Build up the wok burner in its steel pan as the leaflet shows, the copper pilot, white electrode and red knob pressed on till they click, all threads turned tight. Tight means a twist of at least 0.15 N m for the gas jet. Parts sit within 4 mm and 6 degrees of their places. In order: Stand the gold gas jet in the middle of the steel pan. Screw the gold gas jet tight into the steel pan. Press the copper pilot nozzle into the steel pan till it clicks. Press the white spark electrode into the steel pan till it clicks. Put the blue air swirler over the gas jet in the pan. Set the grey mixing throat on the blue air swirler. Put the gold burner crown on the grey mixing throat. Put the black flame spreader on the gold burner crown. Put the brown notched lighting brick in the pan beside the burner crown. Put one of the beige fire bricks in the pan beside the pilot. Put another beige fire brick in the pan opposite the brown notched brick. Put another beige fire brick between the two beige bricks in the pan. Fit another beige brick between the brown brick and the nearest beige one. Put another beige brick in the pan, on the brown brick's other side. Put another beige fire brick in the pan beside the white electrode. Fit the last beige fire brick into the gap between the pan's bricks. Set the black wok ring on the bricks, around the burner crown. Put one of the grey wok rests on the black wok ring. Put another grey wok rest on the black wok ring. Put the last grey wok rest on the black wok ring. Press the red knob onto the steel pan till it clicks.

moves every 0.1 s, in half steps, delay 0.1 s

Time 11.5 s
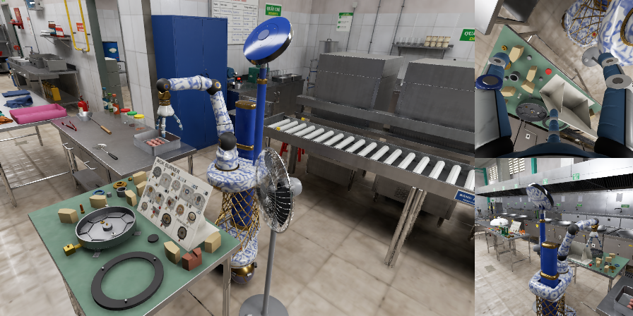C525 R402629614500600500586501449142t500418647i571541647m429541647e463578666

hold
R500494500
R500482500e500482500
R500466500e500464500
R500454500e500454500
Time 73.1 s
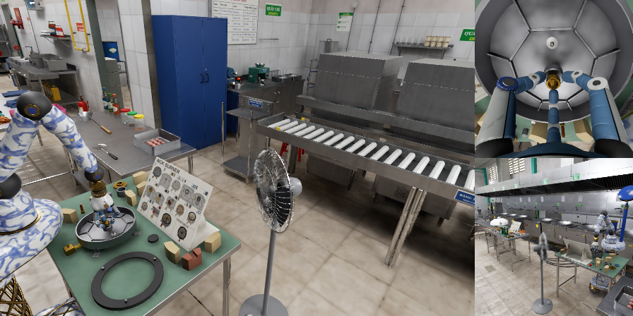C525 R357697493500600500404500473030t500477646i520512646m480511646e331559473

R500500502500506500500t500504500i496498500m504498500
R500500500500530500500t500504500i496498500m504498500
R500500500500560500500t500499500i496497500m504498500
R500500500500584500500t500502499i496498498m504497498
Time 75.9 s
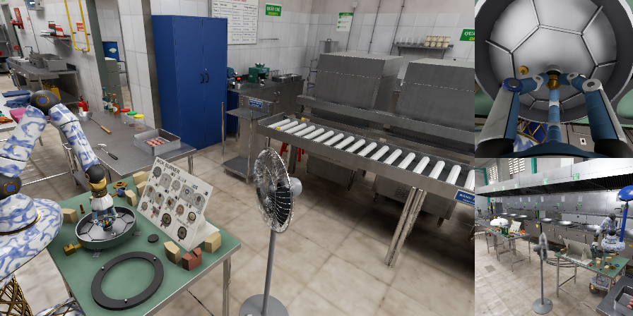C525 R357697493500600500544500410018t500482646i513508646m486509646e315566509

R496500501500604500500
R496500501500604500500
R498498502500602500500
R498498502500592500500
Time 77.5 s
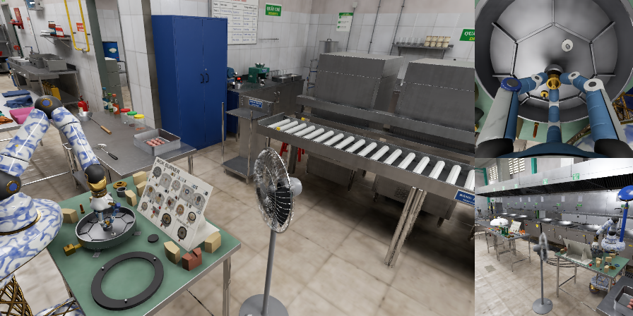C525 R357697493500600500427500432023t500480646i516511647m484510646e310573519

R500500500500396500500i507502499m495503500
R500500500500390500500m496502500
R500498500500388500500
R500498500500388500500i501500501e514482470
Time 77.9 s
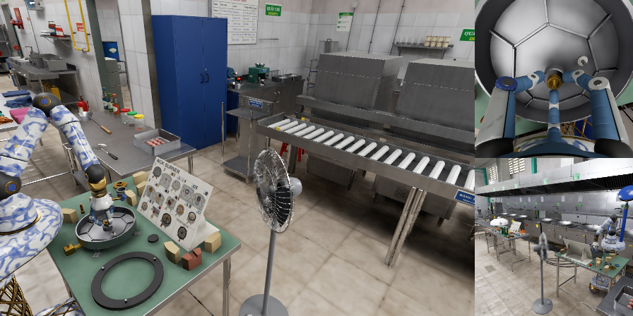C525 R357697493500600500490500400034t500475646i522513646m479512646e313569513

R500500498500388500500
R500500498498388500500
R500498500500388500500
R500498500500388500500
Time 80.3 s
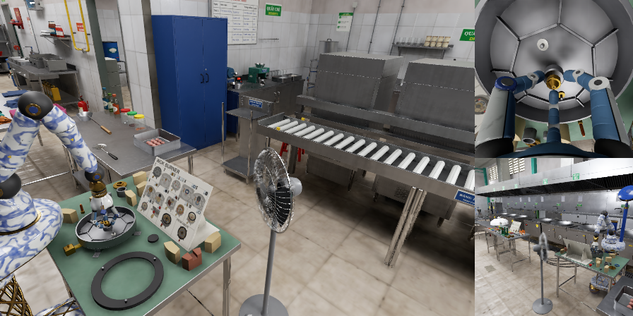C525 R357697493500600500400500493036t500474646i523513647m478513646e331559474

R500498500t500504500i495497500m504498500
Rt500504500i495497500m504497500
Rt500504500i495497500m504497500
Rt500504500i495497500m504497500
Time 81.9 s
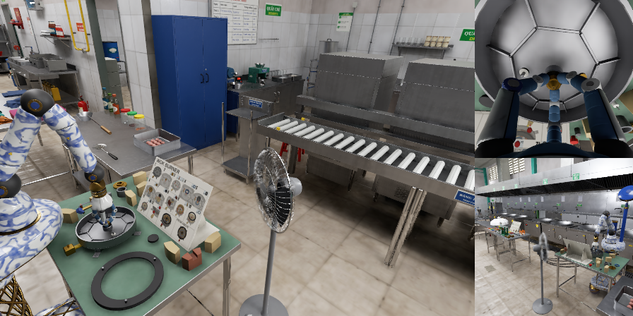C525 R357697493500600500470500596018t500483645i514506646m485510646e327559483

R502500500500606500500e486504532
R502498500500604500500
R502498500500604500500i479494489m516486489
R502498498500606500500
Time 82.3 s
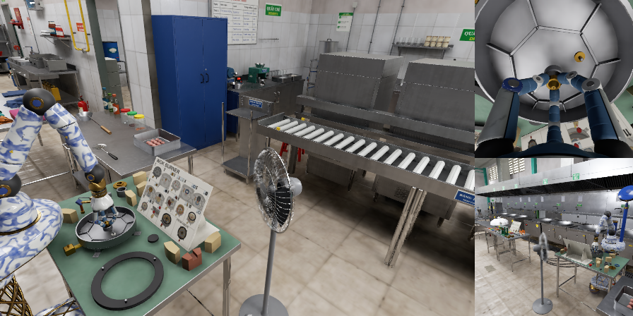C525 R357697493500600500545500589018t500483645i514507646m485510646e324560489

R502498498500606500500
R500500498500604500500
R500500498500606500500
R500498498500606500500e483510535
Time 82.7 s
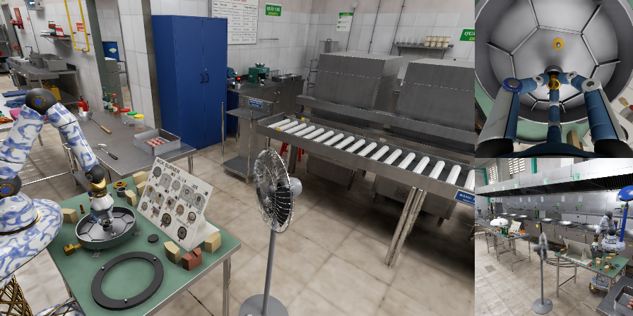C525 R357697493500600500591500542018t500483645i514507646m485509646e321561495

R499498496500606500500i479495489m516485489
R499500496500604500500
R499500496500606500500
R497498496500606500500
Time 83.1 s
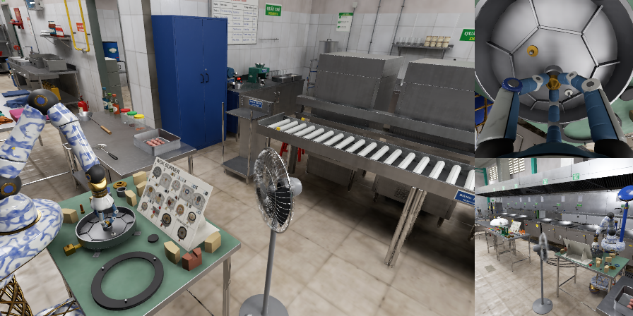C525 R357697493500600500590500457018t500483646i514507646m485509646e318563502

R498500498500604500500e481518539
R496500499500604500500
R496500499500606500500
R496500499500604502500
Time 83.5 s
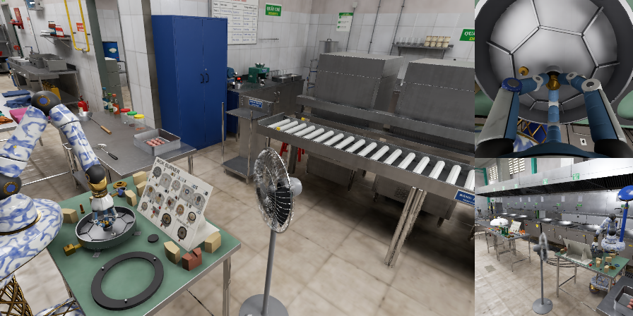C525 R357697493500600500535500406018t500483646i513508646m484508646e315567510

R496498499500606502500
R496500499500606500500
R496500501500602500500e480524533
R496500501500590502500
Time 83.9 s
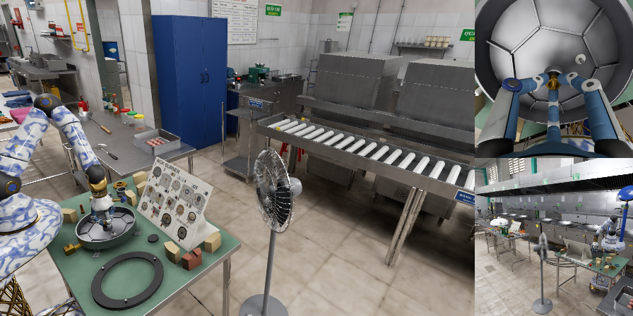C525 R357697493500600500460500409018t500483646i513508646m484508646e312571516

R496500503500576502500
R496500503500546500500
hold
hold
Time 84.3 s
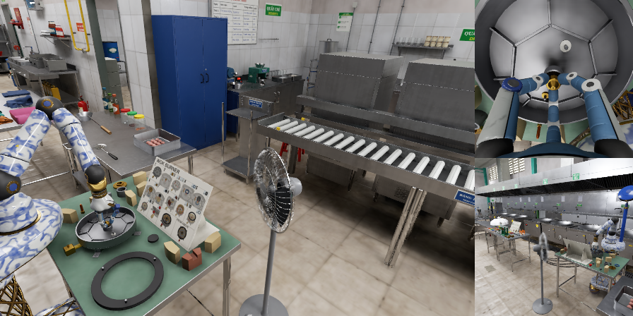C525 R357697493500600500419501442018t500483646i513508646m484508646e309575520

Ri480495489m518487489
Rt500510495i485495492m514490492
R498498502500496502500t500503499i495499498m505496498
R498498502500494502500t500499500i501500500m499500500
R496500503500492500500t500499500i501500500m499500500
R496500501500484500500t500498500i501501500m498500500
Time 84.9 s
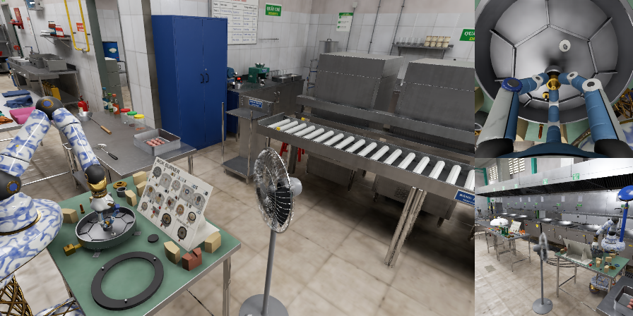C525 R357697493500600500418500442020t500482646i515508647m483509647e309575520

R498500500498460500500t500498500i501501500m498501500
R500500500498434500500t500494500i505504499m495503500
R500500500500410500500t500494500i507504499
R500500498500396500500t500496500i505503500e517480474
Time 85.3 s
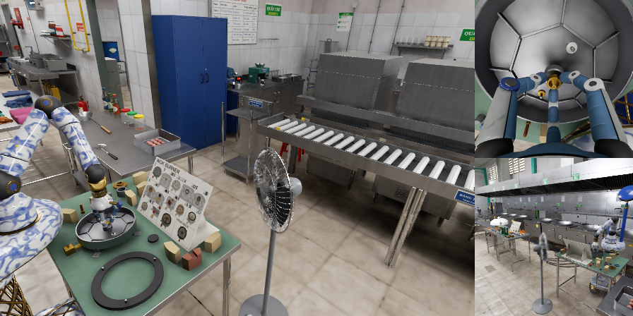C525 R357697493500600500437500422027t500478646i518510647m481510647e310573518

R500500498500388500500m499502500
R498500500500388500500m499501500
R500500500500388500500
R500498500498388500500
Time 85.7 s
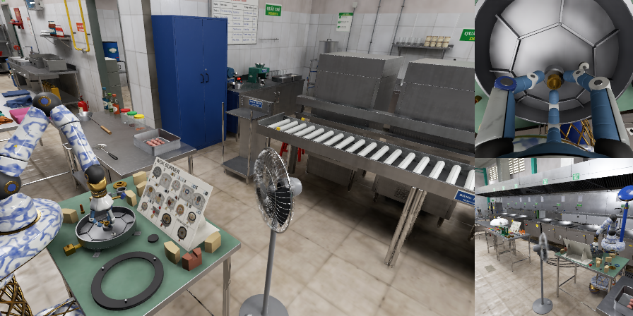C525 R357697493500600500511500401036t500474646i523513647m478513647e314568512

R500498500498388500500
R500500500500388500500
R502500498500388500500
R502498500500386500500e514488468
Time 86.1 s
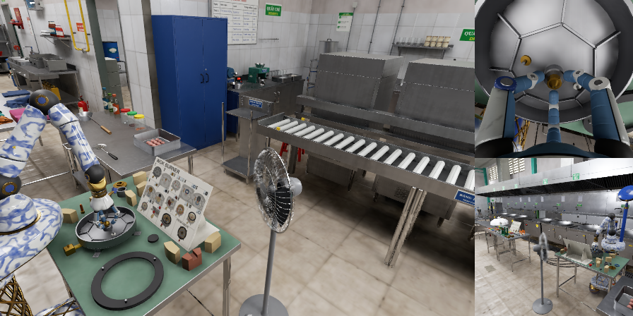C525 R357697493500600500580500440036t500474646i523513647m477513647e317564504

R500498500500388500500
R498500500500390500500
R500500500498388500500
R500500500498388500500
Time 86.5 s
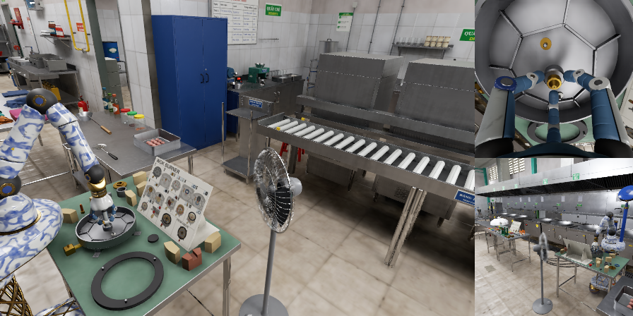C525 R357697493501600500598499517036t500474646i523513647m477513647e321561497

R500500500500390500500
R500500500500388502500
R500500498498388500500
R500498500498388500500
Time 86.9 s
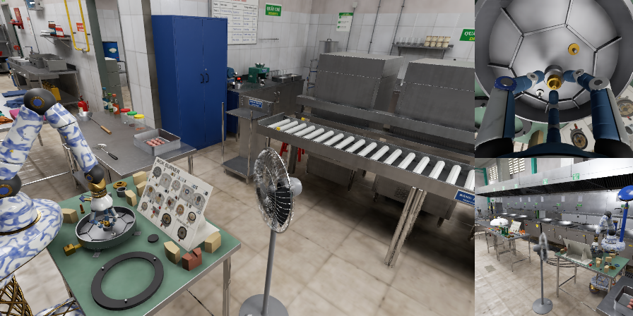C525 R357697493500600500555500584036t500474646i523513647m477513647e324560490

R500498500500388500500
R502500500500390500500
R500500500500388500500
R500500500500390500500e509498481
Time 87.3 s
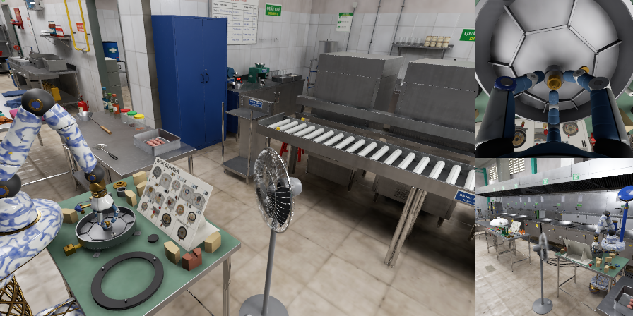C525 R357697493500600500475500597036t500474646i523513647m477513647e327559484

R500500500500388500500
R500500500498388500500
R500500500498388500500
R500500500500390500500
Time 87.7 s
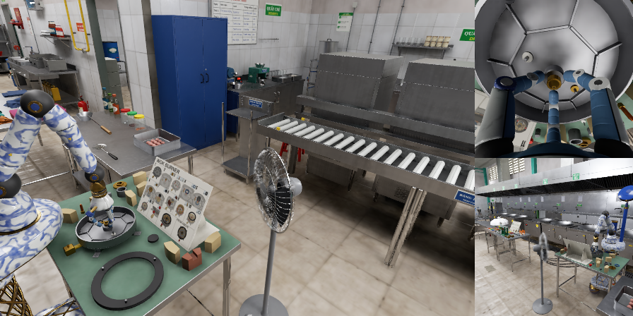C525 R357697493500600500413500549036t500474646i523513647m477513647e329559480

R500500500500404500500
R500500498500420500500t500502501i498498500m503499500
R498498500500454500500t500504501i496497500m505498500
R498498500500486500500t500504500i496497500m505498500
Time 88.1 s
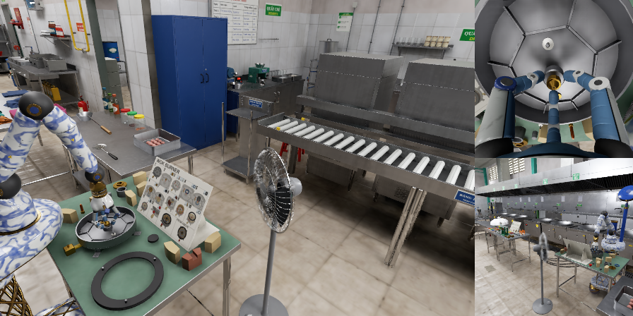C525 R357697493500600500402500480035t500474646i522513647m478513647e331559475

R500500500t500506500i495498500m505497500
Rt500506500i495498500m505497500
Rt500505500i495498500m505497500
R500498500500506500500t500501500i495497500m500499500
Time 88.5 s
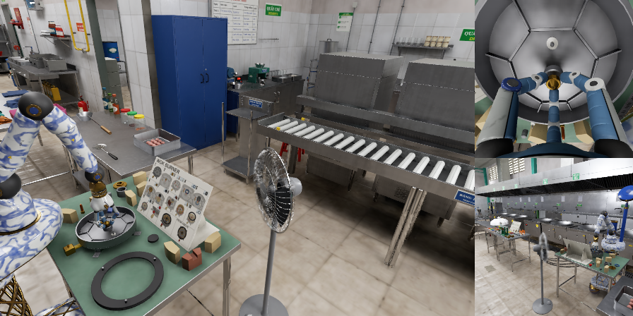C525 R357697493500600500404500473023t500481647i517510647m483510647e332559474

R500500500500532500500t500504498i496498498m505497497
R500500500500560500500t500510495i490494494m512492493
R500500500502584500500t500513494i487493492m515490492
R500500500502598500500t500513494i485492491m516489491
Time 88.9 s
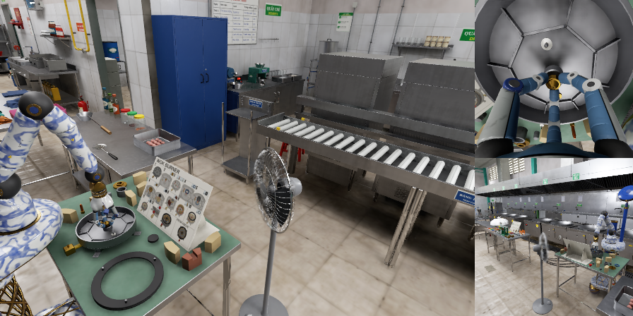C525 R357697493500600500400500495020t500482647i515509647m485510647e331559475

R500498500500606500500t500514493i484491490m517488490
R500498500500604500500t500516492i482490489m519487488
R500498500500604500500
R500498500500604500500m518486488
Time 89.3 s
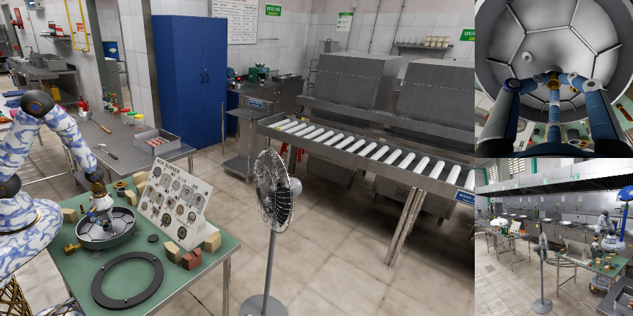C525 R357698493500600500423500564018t500483646i514508646m486510646e329559480

R500498500500604500500
R500498500500606500500
R502498498500606500500
R502498498500604500500
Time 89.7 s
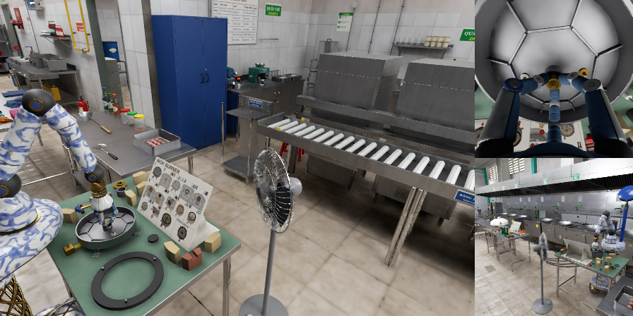C525 R357698493500600500489500599018t500483646i514509646m486510646e327559485

R500498498502604500500e486504528
R500498498502604500500
R500498498500606500500
R500498498500606500500t500515493m517485489
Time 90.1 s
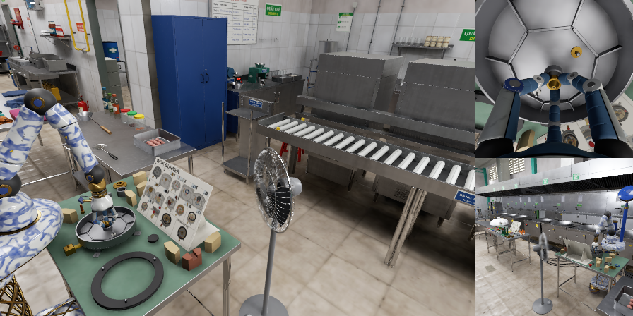C525 R357698493500600500561500579018t500483646i514509646m486510646e324560491

R500498498500604500500
R500498498500604500500
R500500498500604500500
R500498498500604500500
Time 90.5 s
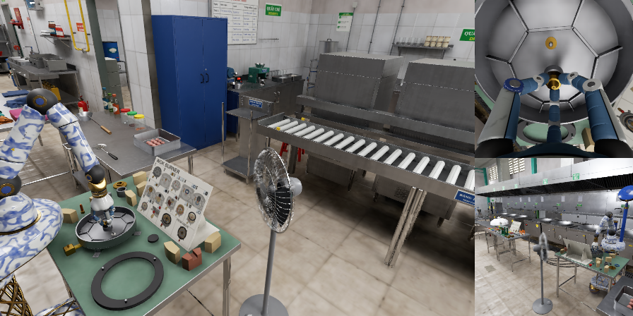C525 R357698493500600500599500514018t500483646i514508646m486510646e321562497

R498498498502606500500
R498500498502606500500
R498500498500604500500e481516537
R498498498500604500500
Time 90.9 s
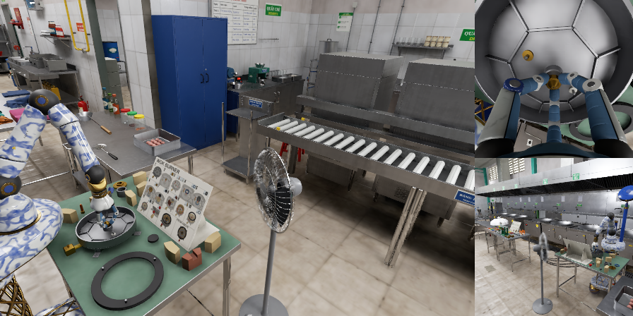C525 R357698493500600500580500440018t500483647i514508646m486509646e318564503

R498498500500604500500
R498500500500604502500m516485488
R498500500500604502500
R498498500500604500500
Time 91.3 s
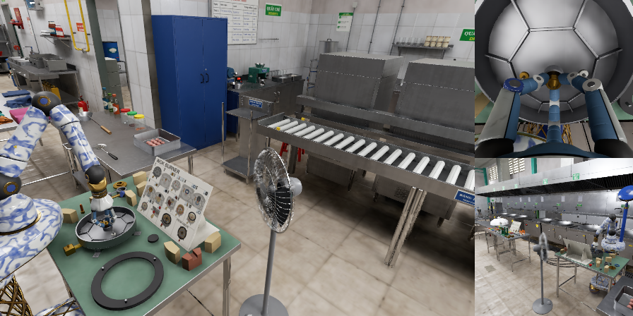C525 R357698493500600500516500401018t500483647i514508646m486509646e315568511

R498498500500606500500e479524535
R498500500500604500500
R498500500500594500500
R498498500500574500500
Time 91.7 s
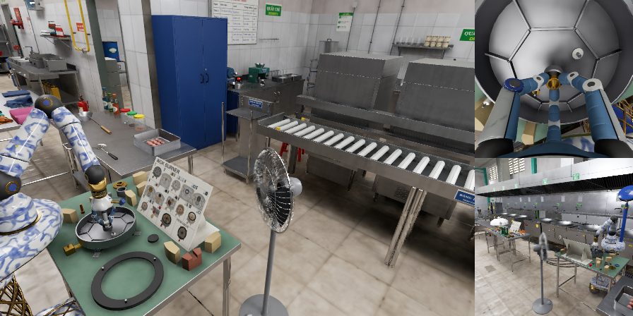C525 R357698493500600500443500418018t500483647i514508646m486509646e311573518

R500498500500546500500
hold
hold
Rt500514493i485491491m513486491
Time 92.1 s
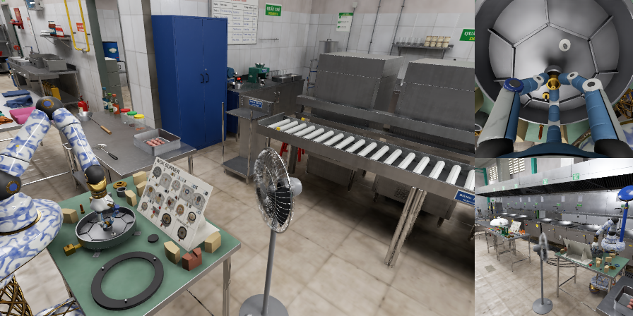C525 R357698493500600500418501443018t500483647i514508646m486509646e310574520

Rt500511495i488493494m510488493
hold
Rt500506498i494496497m506494497
R500500502500498500500t500501500i500499500m501500500
R500500502500494500500t500499500i501500500m500501500
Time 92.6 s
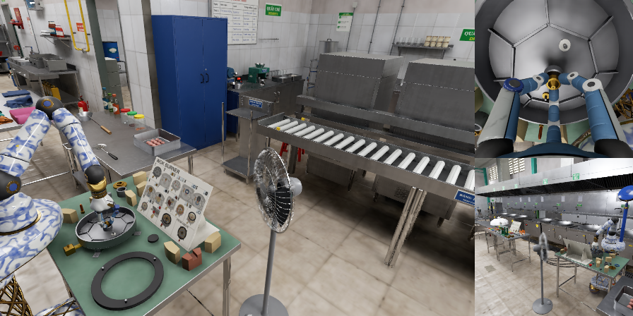C525 R357698493500600500418500443019t500482647i514509646m485509647e310574520

R500500500500492500500t500499499i501501499m499500499
R500500500500476500500t500498499i501501499m498500499
R500500500498448500500t500497500i502501500m498501500
R500500500498420500500t500493500i507503500m494503500
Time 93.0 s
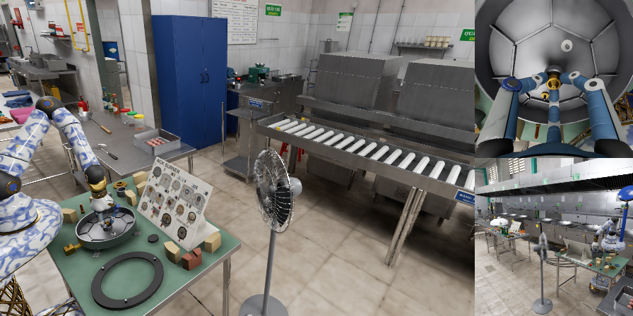C525 R357698493500600500423500436023t500480647i516510646m483510646e310574519

R500500500500402500500e513482478
R500498500500392500500t500497500i504502500
R500498500500388500500
R500500498500388500500
